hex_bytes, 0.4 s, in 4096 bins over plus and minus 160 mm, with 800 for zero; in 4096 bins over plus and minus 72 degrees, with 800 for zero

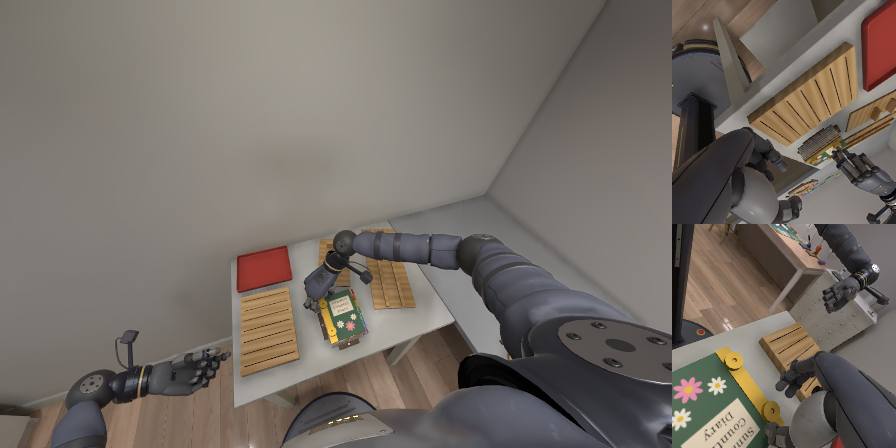R -42 680 296, 0 100 0, -77 0 -64, 37, tips 15 21 124, 24 72 125, 6 72 125, -10 40 66, -21 39 59. L -284 619 137, 93 -17 31, -16 -99 -6, 19, tips 15 -23 124, 15 -71 125, 7 -43 74, -10 -40 66, -21 -39 59. Base. Camera 770, 0 74 68, 100 0 0

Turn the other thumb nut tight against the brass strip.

7F47F47FE7FD7FD5AC9D4800800800800800800800800800800800800800800800800800800800800800CE1800800800800800800800800800800800800800800800800800800
